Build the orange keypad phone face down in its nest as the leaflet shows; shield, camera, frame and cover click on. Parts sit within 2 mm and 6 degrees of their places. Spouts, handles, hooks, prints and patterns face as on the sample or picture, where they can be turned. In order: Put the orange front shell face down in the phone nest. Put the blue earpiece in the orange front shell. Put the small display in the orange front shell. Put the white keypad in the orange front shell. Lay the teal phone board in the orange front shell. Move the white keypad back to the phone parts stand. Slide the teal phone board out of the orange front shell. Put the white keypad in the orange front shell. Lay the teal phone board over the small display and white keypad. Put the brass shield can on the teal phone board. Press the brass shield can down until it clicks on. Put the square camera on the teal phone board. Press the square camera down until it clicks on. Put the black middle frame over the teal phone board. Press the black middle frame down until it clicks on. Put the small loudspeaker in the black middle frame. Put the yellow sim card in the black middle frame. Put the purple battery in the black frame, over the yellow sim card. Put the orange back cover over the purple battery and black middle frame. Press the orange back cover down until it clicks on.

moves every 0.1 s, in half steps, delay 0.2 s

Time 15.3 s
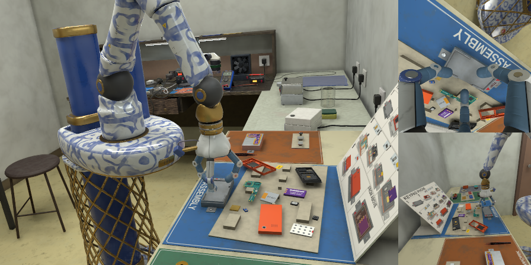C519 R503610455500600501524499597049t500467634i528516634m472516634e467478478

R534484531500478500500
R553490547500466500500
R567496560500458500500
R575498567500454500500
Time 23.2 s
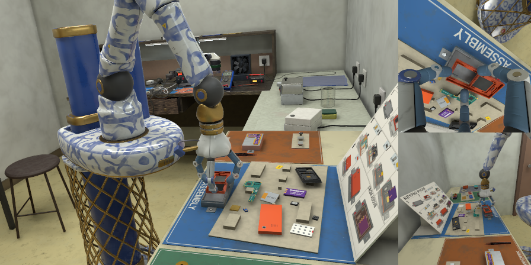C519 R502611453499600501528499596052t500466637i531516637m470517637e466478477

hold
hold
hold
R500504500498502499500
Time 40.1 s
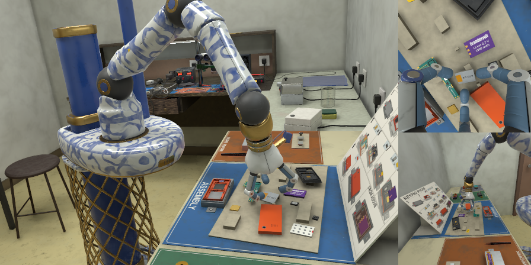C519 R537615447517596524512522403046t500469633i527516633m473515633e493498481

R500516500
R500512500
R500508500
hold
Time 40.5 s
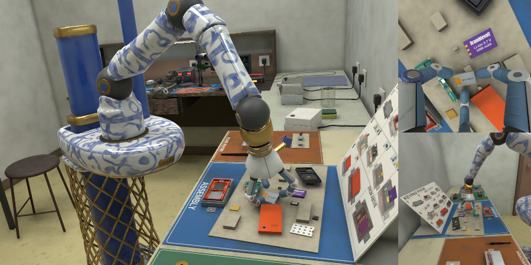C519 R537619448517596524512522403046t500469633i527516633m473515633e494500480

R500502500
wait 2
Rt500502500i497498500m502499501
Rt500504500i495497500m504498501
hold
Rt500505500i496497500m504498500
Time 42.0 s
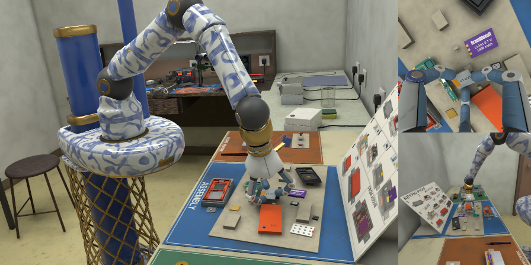C519 R536616448516596523516521403032t500474632i518510630m479514632e492496482

R455484526477422492500e470458522
R450494528476414491500t500503498m503495498e469462519
R448498527477412494500
R448500527478410496500
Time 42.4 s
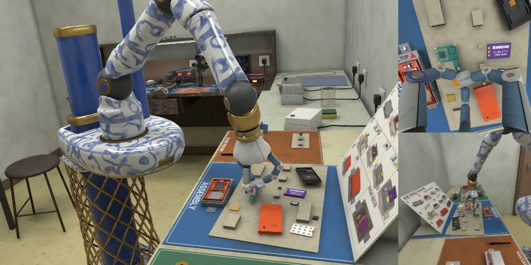C519 R528611453513598517562505422032t500475633i518511630m479514633e485487486

R450500528479410497500
R450504528480410500500
R448508527481412502500
R452510524483416503500
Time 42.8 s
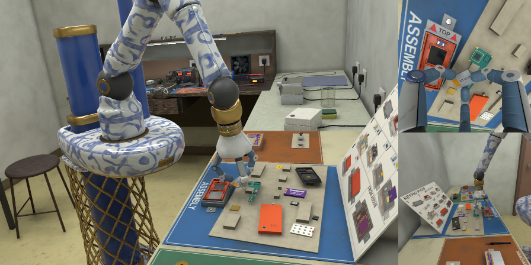C519 R516611458510599508597492479032t500474633i518511630m478514633e477480487

R459510523485426504500
R470506517489446504500
R481504513494466504500
R491502505497484503500
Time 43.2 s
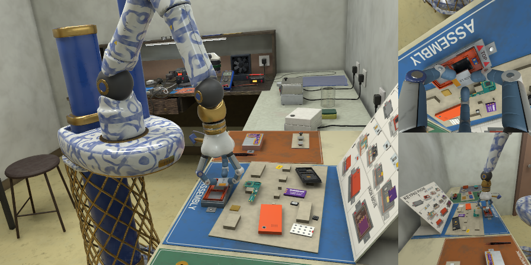C519 R506613464505600499591495542032t500474633i518511630m478514633e474477488

R497500501
hold
hold
R500500500500504500500
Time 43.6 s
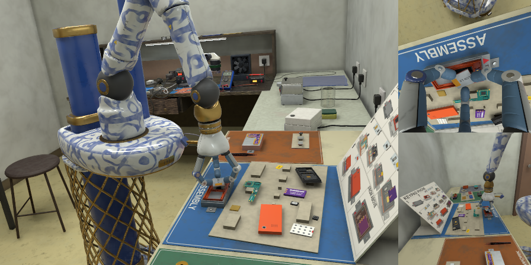C519 R505613464504600498587497548032t500474633i518511630m478514633e474477489

R502500501499510502500
R502500501498516504500m503494497
R503502503498522504500
R502502505498526504500
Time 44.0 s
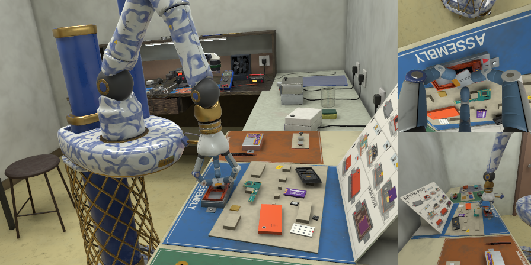C519 R505613464503600497591499542032t500474633i518510630m478513633e475477491

R503500503498526504500
R503502503498518504500
R501504503499510502500
R500506500499506502500
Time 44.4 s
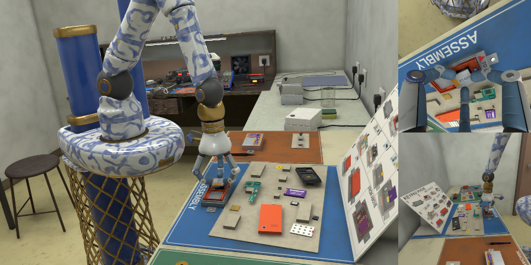C519 R505614465499600496597502526032t500474633i517510630m478513633e478478494

R500508500
R500506500500500500500
hold
hold
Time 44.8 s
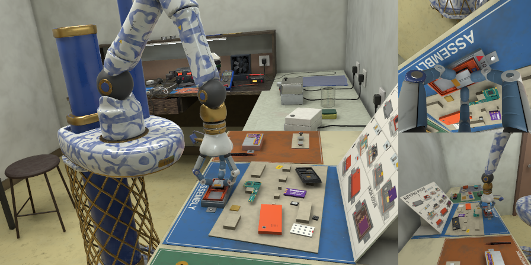C519 R505615465498600495597503523032t500474633i517510630m478513633e480479495

R500500500
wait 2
R500500500t500503499m502496498
Rt500501499m501499499
Rt500499500m499500500
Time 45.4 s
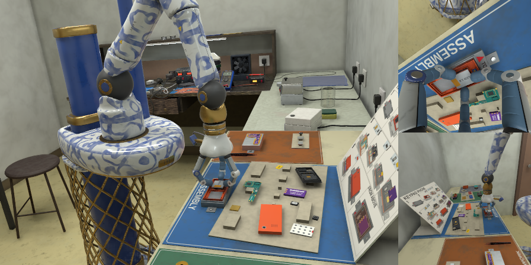C519 R505615465499600495597502523032t500474633i517510630m478513633e480479494

Rt500498500i501501500m499501500
Rt500497500i502501500m498501500
Rt500499500i505503501m499501500
hold
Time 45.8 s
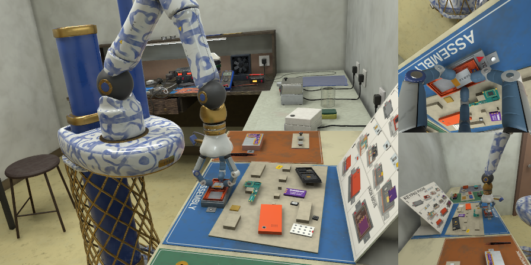C519 R505615465499600495597502523033t500473633i518511630m477513633e480479494

Ri504502502
hold
Ri502501501
hold
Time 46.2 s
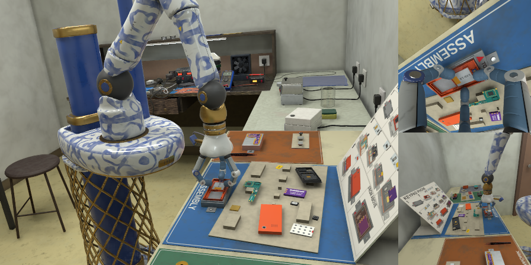C519 R505615465499600495597502523039t500472633i523514632m476514633e480479494

hold
R501490498t500496501i505503501m495502501
R505480494500502500500t500492505i510505508m490505507
R515468481501508498500t500486513i512507513m490506512
R530460463500514496500t500485512i510506511m487508512
R543470445500520496500t500490508i509505507e509506495
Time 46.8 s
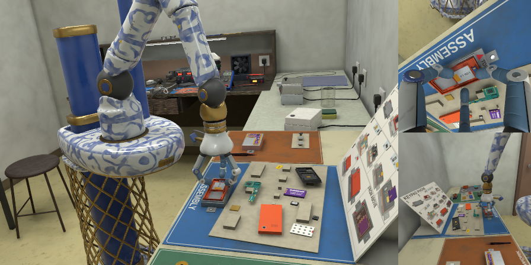C519 R506613464499600495598502522052t500467636i530517637m470517637e478478495

R555486433501526494500t500495503i505503503
R562496427499528493500m498501501
R561500425499528493500t500500499
R560500426500528491500t500499499
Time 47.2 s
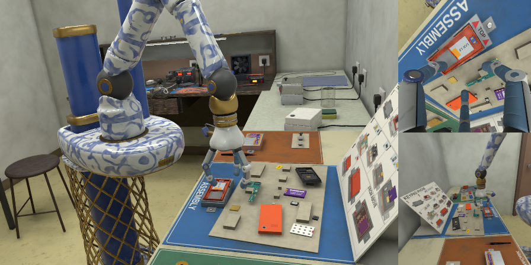C519 R518607449502600495600498503077t500454647i540523646m460523646e482481492

R561500425500528491500t500499500
R559502424500528491500
R561504425500528491500
R561506425500528491500
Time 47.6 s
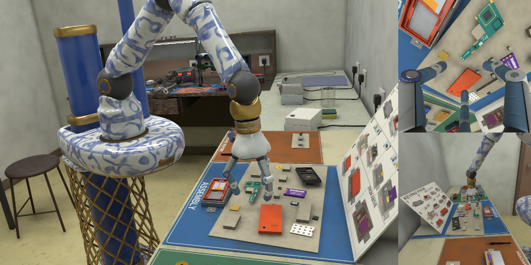C519 R530607435506600495599493484078t500453646i541524647m459524647e489491484

R560508426502528492500e531564466
R557510429502526492500
R551510438500524491500
R537508453499518493500
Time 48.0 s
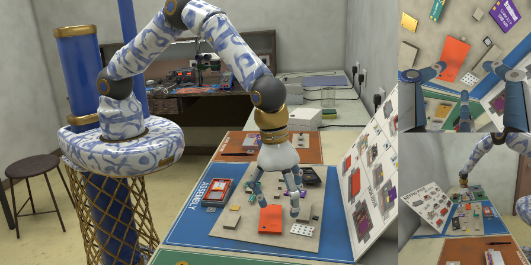C519 R545609417510599495592489461078t500453647i541524647m459524647e495505476

R524506471500510496500
R512502488
R502500496
hold
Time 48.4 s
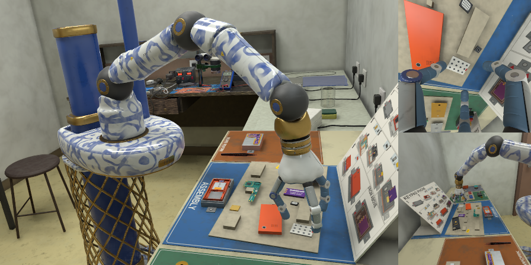C519 R551611410512599494587486453078t500453647i541524647m459524647e497513471

hold
R500504500
R500510500
R500514500
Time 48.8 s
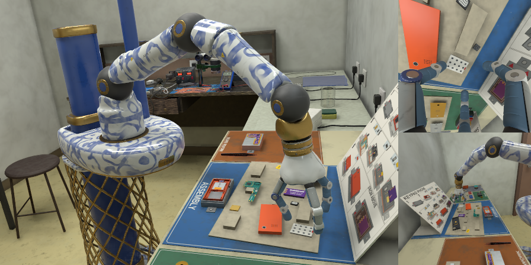C519 R551611410513599494587486453078t500453647i541524647m459524647e497513471

R500514500
R500514500
R500514500
R500510500
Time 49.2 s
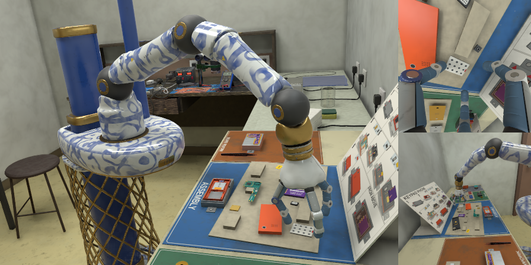C519 R551614410513599494587486453078t500453647i541524647m459524647e497514471

R500504500
R503502499
R506500496
R511500494
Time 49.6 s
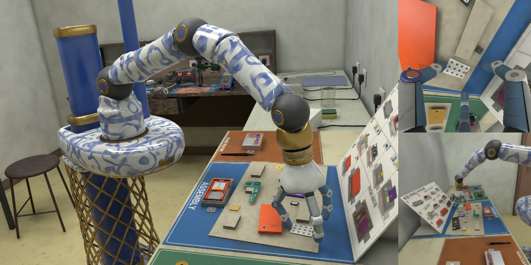C519 R551616410513599494587486453078t500453647i541524647m459524647e498516470

R515500491
R518500490
R518500490
R512500492
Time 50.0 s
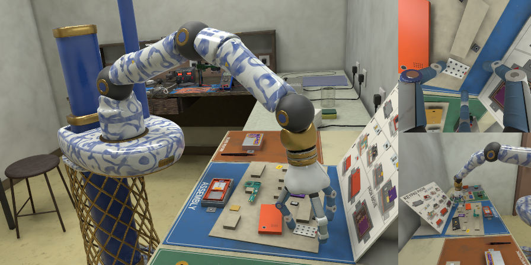C519 R553616408513599494587486453078t500453647i541524647m459524647e498519469

R509498495
R503494499
R497490501
R497482501
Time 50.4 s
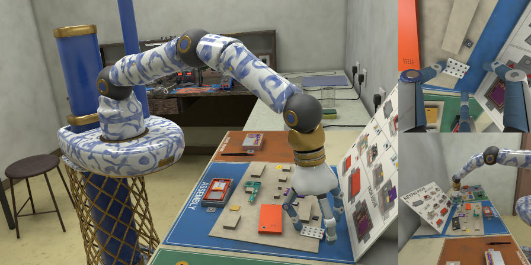C519 R556616407513599494587486453078t500453647i541524647m459524647e499522468

R499476502
R500478500
R498486499
R498494499
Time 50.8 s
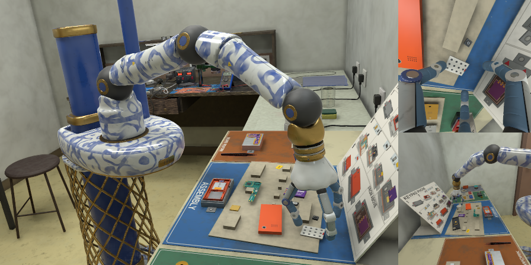C519 R556612407513599494587486453078t500453647i541524647m459524647e498519469

hold
hold
R500498500t500503500i498499500m502498500
R499496502501502503500t500508494i493496494m507496494
R497496503503502503500t500512490i490494489m510494489
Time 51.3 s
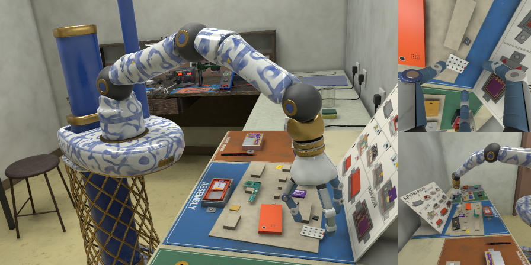C519 R556610407513599494587486453077t500453647i540523647m460523647e498518469

R495498502504500506500t500512487i489494487m511494487
R494500504503500508500t500509495i496498499m504498499
R494502504503500508500t500508498i489494497m510494497
R494502504505500509500t500497502i499499497m501499497
